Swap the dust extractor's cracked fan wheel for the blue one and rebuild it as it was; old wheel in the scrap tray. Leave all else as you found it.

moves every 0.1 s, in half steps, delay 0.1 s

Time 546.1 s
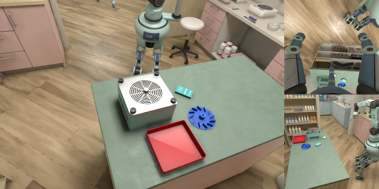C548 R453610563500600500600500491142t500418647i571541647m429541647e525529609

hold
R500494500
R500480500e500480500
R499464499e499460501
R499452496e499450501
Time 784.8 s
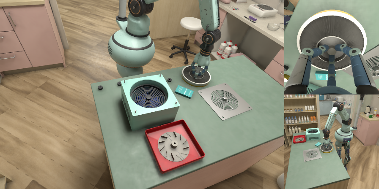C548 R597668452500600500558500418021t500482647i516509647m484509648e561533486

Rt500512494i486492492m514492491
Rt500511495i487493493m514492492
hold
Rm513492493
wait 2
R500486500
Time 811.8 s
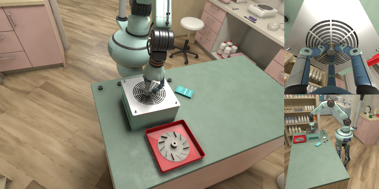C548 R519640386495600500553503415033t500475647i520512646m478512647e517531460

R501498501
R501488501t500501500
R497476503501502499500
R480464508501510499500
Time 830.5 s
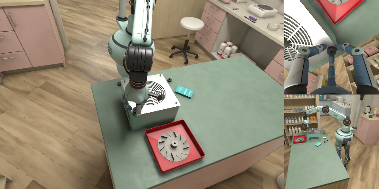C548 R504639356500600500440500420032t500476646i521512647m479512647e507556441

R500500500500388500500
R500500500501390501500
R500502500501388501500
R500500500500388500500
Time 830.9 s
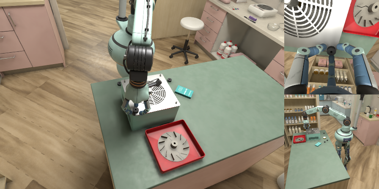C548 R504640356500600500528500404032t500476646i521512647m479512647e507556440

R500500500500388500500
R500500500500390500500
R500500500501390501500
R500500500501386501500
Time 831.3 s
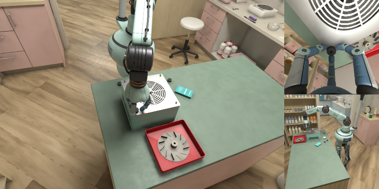C548 R504640356500600500590500456032t500476646i521512647m479512647e507556441

R500500500500386500500
R500500500501388499500
R500500500500390500500
R500500500500390500500
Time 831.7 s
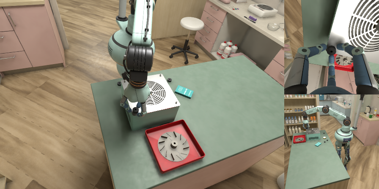C548 R504640356500600500593500538032t500476646i521512647m479512647e506556440

R500498500500390500500t500504500i495497500m504498500
R500500500500386500500
R500500500500396500500t500504500i495497500m504498500
R500500500500434500500t500504500i495497499m504498500
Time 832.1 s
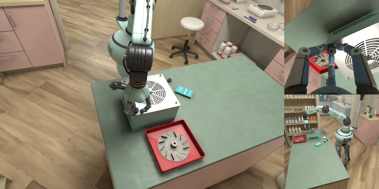C548 R504640356500600500545500589025t500479646i518510647m482510647e506556440

Rt500504500i499500499m504498500
Rt500499500m504498500
Rt500502499i495497498m504498498
R500500500500508500500t500507497i489493495m509495495
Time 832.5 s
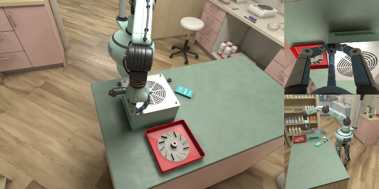C548 R504639356500600500527500596023t500480647i517510647m484509647e506556440

R500500500500546500500
R500500500500588500500t500508496i488493494m510494494
R500500500500608500500t500509496i486493493m511493494
R500500500500612500500t500510495i485492492m513492493
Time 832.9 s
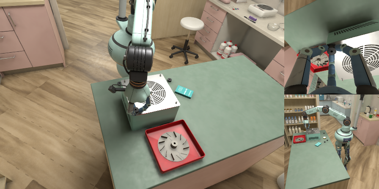C548 R504640356500600500573500568020t500482646i516509647m485509646e506556440

R499500501500610500500t500511495i483491491m514492492
R499500501500610500500t500512495i483491491m515492492
R500500500500612500500
R501500501500612500500
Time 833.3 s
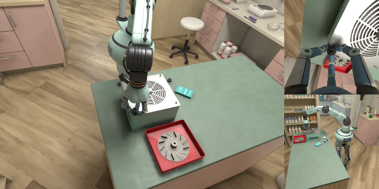C548 R504640356500600500600500503019t500482646i515509646m485508646e506556440

R501500501500612500500
R501500501500612500500
R501500501500612500500
R501500501500614500500
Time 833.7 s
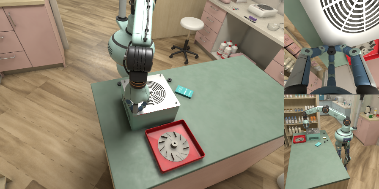C548 R503640356500600500569500428019t500482646i515509646m485508646e507556440

R501500501500610500500
R501500501499612499500
R503500500499610499500
R503500500500612500500
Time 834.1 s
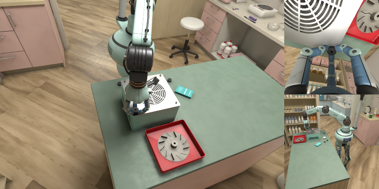C548 R503640356500600500493500400019t500482646i515510646m485508646e506556440

R503500500500610500500
R503500500499612499500
R503500500499610499500
R501500499500612500500
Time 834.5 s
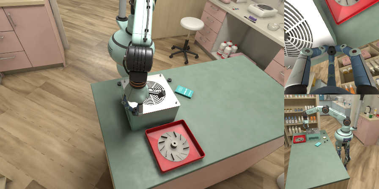C548 R503640356500600500421500438019t500483646i515510646m485508646e506556441

R501500499500610500500i483490490
R501500499499612501500
R501500499499612501500
R501500499500612500500
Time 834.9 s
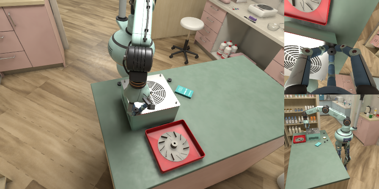C548 R504640356500600500401500516019t500483646i515510646m485509646e507556440

R501500499499612499500
R501500499500612500500t500508496i487492493m512494494
R500500500500610500500t500503499i495497498m504498498
R500500500499596501500t500499500i501501500m499500500
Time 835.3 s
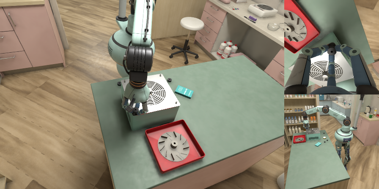C548 R504640356500600500454500589020t500482646i516510647m485509646e506556440

R500500500499518501500t500497500i502502500m497501500
R500500500500436500500t500495500i504503500m496502500
R500500500501398499500
R500500500501390499500t500498500
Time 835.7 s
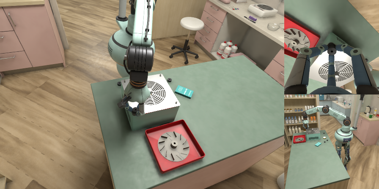C548 R504640356500600500442500582027t500478646i518512647m482510646e507556440

R500500500500386500500t500499500i502500500m498501500
R500500500500390500500t500499500
R500500500500388500500m499501500
R500500500500388500500
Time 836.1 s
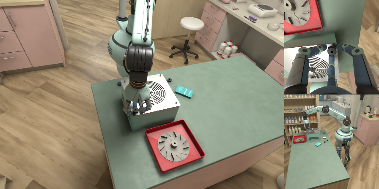C548 R504640356500600500400500501032t500476646i521513647m479512646e507556440

R500500500500388500500
R500500500500388500500t500499500
R500500500500388500500
R500500500500388500500
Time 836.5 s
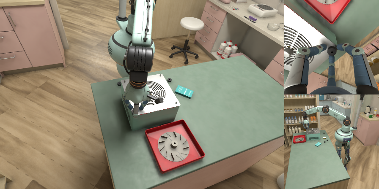C548 R504640356500600500425500434032t500476646i521512647m479512646e507556441

R500500500501390501500
R500500500501388501500
R500500500500388500500
R500500500500388500500
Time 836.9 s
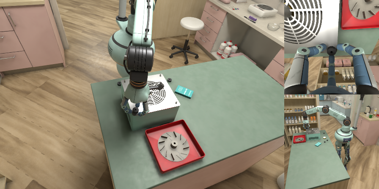C548 R504640356500600500497500400033t500475646i521512647m479512646e507556441

R500500500500388500500
R500500500501386501500
R500500500501388501500
R500500500501390499500
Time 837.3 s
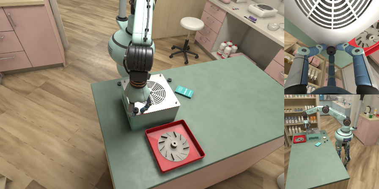C548 R504640356500600500572500431033t500475646i521512647m479512646e507556441

R500500500501388499500
R500500500500390500500
R500500500500390500500
R500500500500388500500
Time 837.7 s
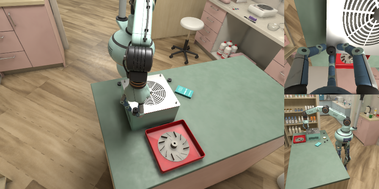C548 R504640356500600500600500506033t500475646i521512647m479512646e506556440

R500500500500386500500
R500500500500388500500t500504500i495497500m504498500
R500500500500390500500
R500500500500394500500t500504500m504498500
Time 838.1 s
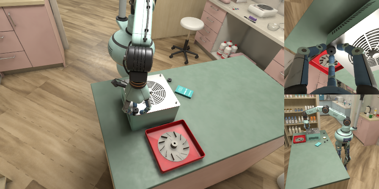C548 R504640356500600500562500578029t500477646i519512647m481511647e506556440

R500500500500434500500t500504500i495497499m504497500
R500500500499476501500t500504500i498498499m504497500
Rt500502500i500499499m504497500
R500500500500500500500t500502499i496496498m503498498
